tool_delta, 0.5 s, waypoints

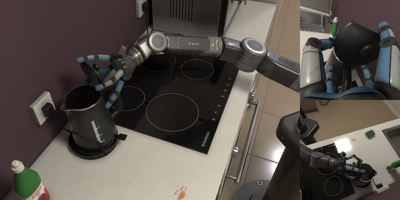R -205 629 735, -79 19 -59, -49 38 78, 81, tips 0 -46 146, 90 0 145, -1 51 146, -90 0 145. Camera 881, -3 69 72, 100 4 0

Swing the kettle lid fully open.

R500499499500500501510t500491500i505500498m501506500r497500498
